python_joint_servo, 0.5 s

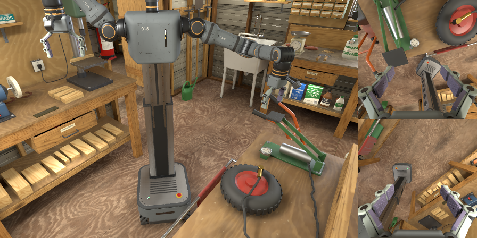R joints 4 145 110 144 -77 12, 402 -336 554, 0 0 -100, 0 -100 0, 106. L joints 12 68 91 69 -102 31, 441 516 309, 0 -1 -100, 50 -87 0, 106. Torso joints 922. Camera 1312 -5 814, -84 9 -53, 11 99 -1
right.servo_j([0.069, 2.538, 1.928, 2.522, -1.346, 0.205])
right.gripper.move(0.106)
left.servo_j([0.201, 1.195, 1.586, 1.204, -1.779, 0.538])
left.gripper.move(0.106)
torso.move(0.922)

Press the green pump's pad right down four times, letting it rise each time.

finish()
